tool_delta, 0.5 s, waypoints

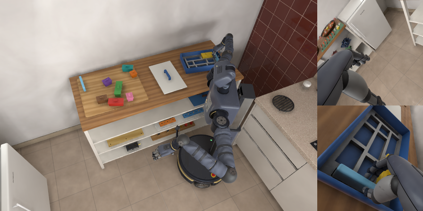R 608 1506 1787, 11 99 0, -97 11 -21, 18, tips 14 31 124, 24 64 125, 5 64 126, -10 43 56, -22 42 51. L 46 1331 630, 0 100 0, 100 0 7, 96, tips 15 12 123, 21 -106 124, 4 -106 125, -13 -107 122, -28 -104 102. Base. Camera 1572, 1 79 61, 100 -1 0

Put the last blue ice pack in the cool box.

R498509467499500501511t501493500i500504500m500505500r500497508l501498506 L500500500 B500500500
